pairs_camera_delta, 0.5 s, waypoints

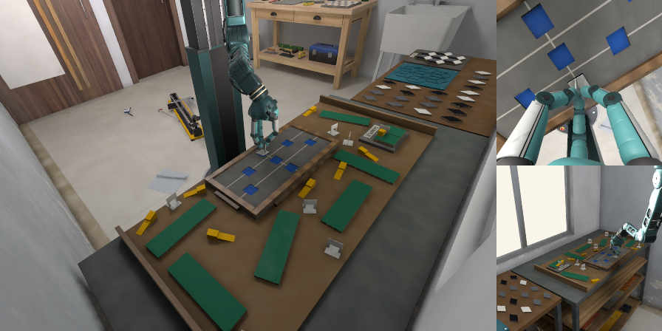R 50 -79 869, 1 88 48, -96 -12 24, 1, tips 0 -8 152, 9 5 154, -6 4 153. Base. Camera 563, -7 -77 -64

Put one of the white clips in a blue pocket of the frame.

position x=+1 y=+5 z=-1 rotation rx=+7.9 ry=-0.6 rz=-0.1 grip=-1 thumb thumb_x=+0 thumb_y=+3 thumb_z=-2 index index_x=-7 index_y=-4 index_z=-4 middle middle_x=+6 middle_y=-3 middle_z=-3
